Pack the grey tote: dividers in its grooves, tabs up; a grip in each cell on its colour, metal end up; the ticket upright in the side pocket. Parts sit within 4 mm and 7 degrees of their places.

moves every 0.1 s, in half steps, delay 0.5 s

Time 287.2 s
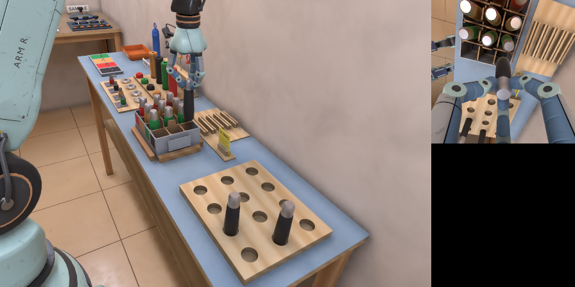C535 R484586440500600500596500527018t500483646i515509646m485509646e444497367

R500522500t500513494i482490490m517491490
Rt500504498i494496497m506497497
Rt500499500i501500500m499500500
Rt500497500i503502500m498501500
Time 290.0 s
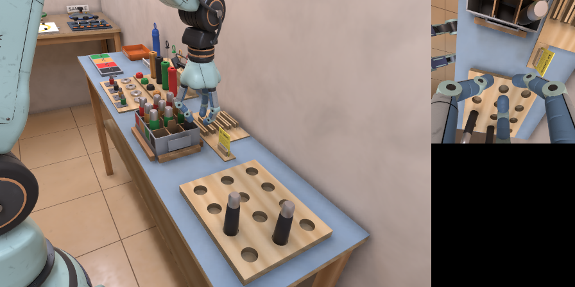C535 R494596411500600501596500527030t500477646i520512646m480512646e443492355

R532506399
R532508399
R531508404
R530510411
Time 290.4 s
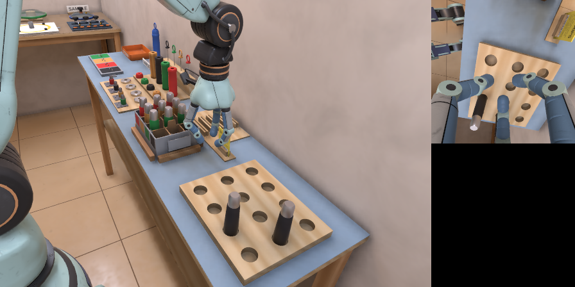C535 R501597389500600501596500527030t500477646i520512646m480512646e440489347

R523512432
R514512461
R507508483
hold
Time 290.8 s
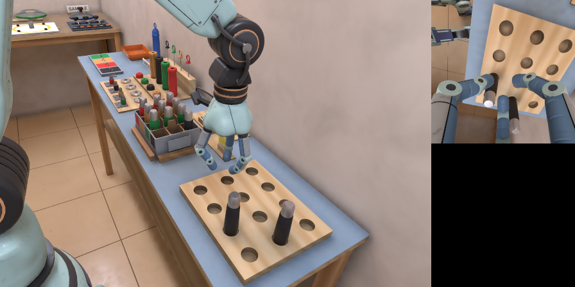C535 R509599367500600501596500527030t500477646i520512646m480512646e440488343

hold
R501500502
R501504502
R500520500
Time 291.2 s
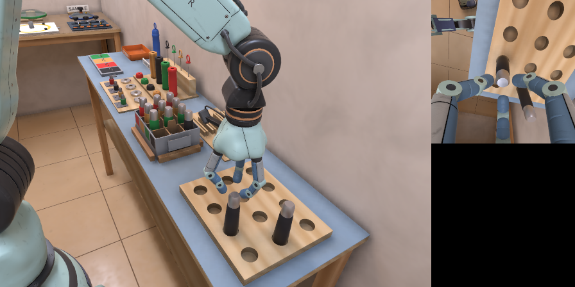C535 R513601355500600500596500527030t500477646i520512646m480512646e442488342

R500536500t500505500i496498500m504498500
R500536500
R500526500t500505500i496498500m504498500
R500514500t500505500i496498500m504497500
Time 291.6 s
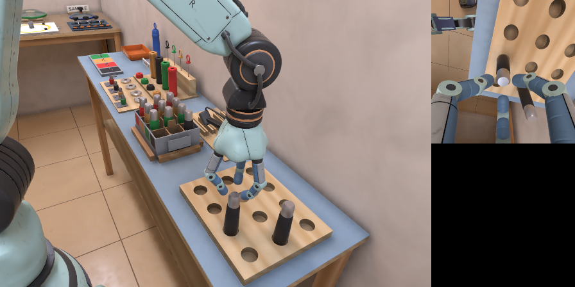C535 R513601355500600500596500527030t500477646i520512646m480512646e443488342

Rt500501500i500499500m500499500
Rt500506497i491495496m509495496
Rt500513493i482490489m518490489
Rt500519489i476486484m524487484
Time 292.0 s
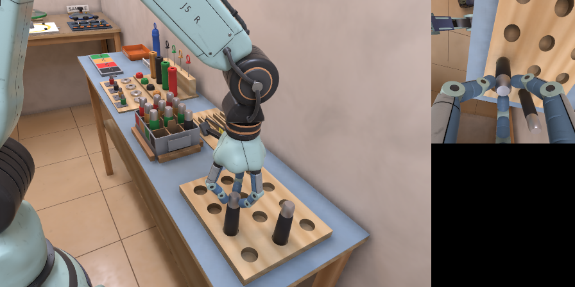C535 R513608355500600500596500527023t500481646i517510646m483510647e446489343

Rt500518490i477487485m523487485
R500496500t500517491i478487486
R500484500
R498470505m522488486
R486462531
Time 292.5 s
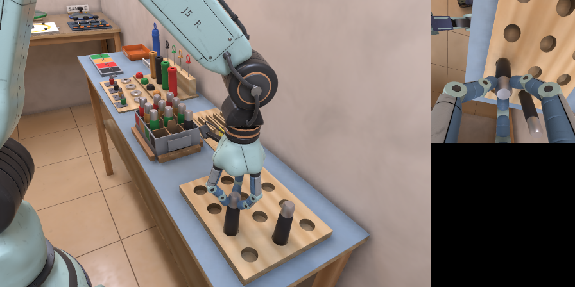C535 R513609355500600500596500527019t500483646i516509646m485509646e447490343

R473460561
R463464581
R458470590
R457474592
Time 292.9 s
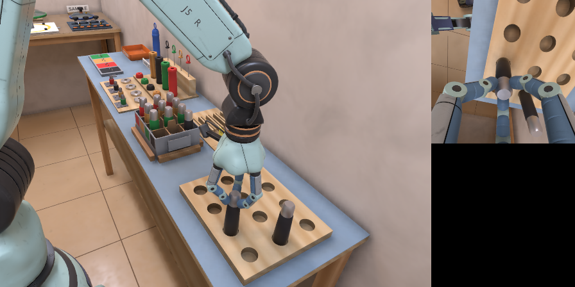C535 R513608355500600500596500527018t500484645i515509646m485509646e446489343

R456476590
R458478591
R457480592
R457480592
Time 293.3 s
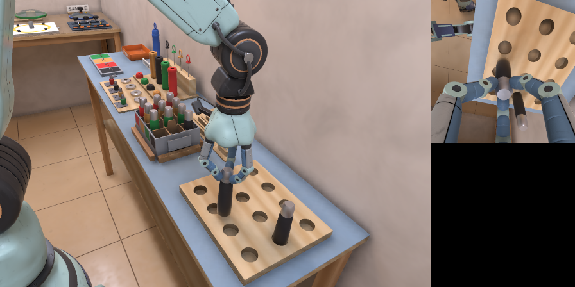C535 R508599366501600500596500527018t500484645i515509646m485509646e439487343

R457478594
R457478594
R457478594
R457480592
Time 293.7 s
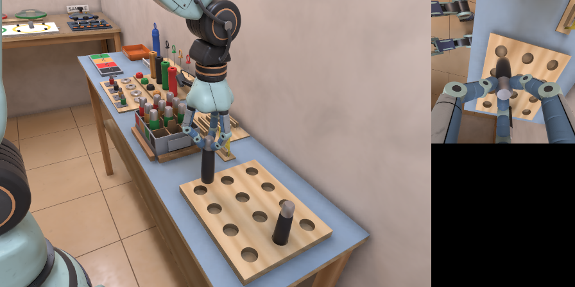C535 R498594386501600499596499527018t500484645i515509646m485509646e436487343

R457480592
R458482590
R460486584
R471494561
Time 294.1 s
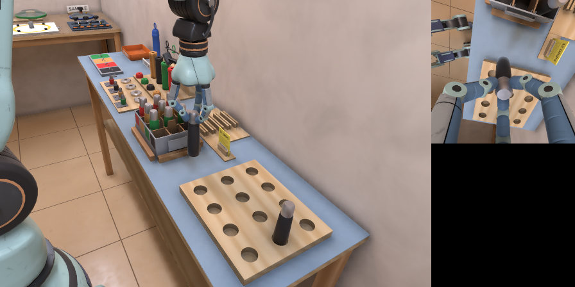C535 R488589406501600499596499527018t500484645i515509646m485509646e436488347

R483502536
R493502515
hold
hold
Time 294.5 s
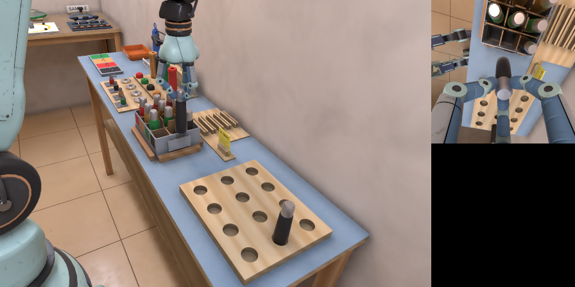C535 R479585425501600499596499527018t500484645i515509646m485509646e438490355

hold
hold
R500524500
R499552498502500499500
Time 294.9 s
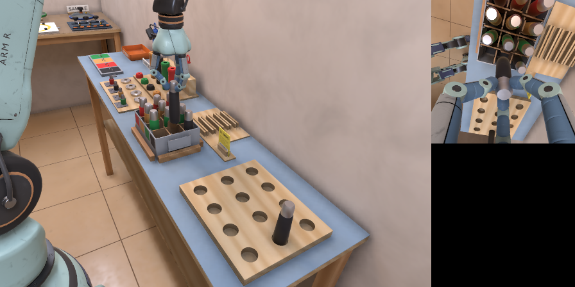C535 R474585435500600500596500527018t500484645i515509646m485509646e439493360

R499576498
R498588501
R498582501
R500562500
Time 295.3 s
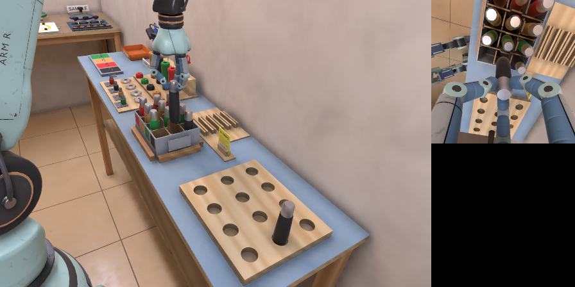C535 R474585435500600500596500527018t500484645i515509646m485509646e439493360

R499540498
R500520500t500512494i482490490m518491490
Rt500504498i494496497m506497497
Rt500499500i501500500m499500500
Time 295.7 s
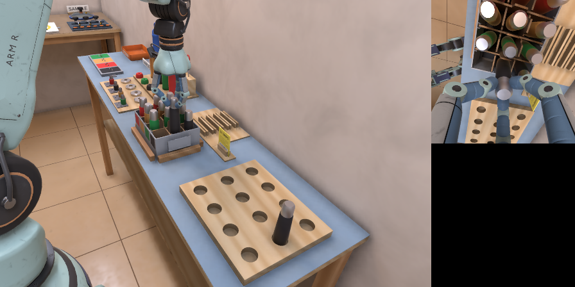C535 R474600434500600501596499527018t500484645i515509646m485509646e441495364

Rt500497500i503502500m497502500
Rt500496500i503502500m497502500
hold
Rm498501500
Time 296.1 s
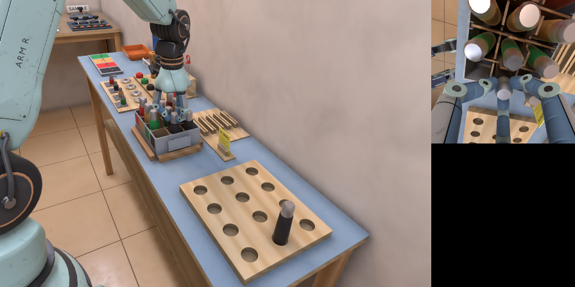C535 R474609434500600501596499527018t500484645i515509646m485509646e443498368

Rt500498500i501501500m498501500
Ri501501500
Rt500498501
Rm499500501
